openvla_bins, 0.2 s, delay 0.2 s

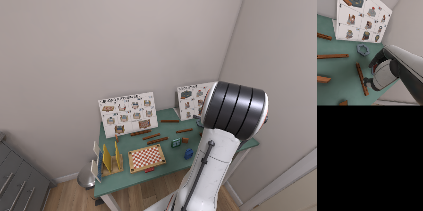R 346 189 888, 1 80 60, 48 -53 70, 27, tips 21 33 176, 21 100 178, 9 62 105, -14 57 94, -30 55 85. Base. Camera 797, 0 -80 -61

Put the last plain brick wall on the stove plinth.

100 128 125 130 112 119 49 128 128 128 128 128 128 128 128 128 128 128 128 128 128 128 128 128 128
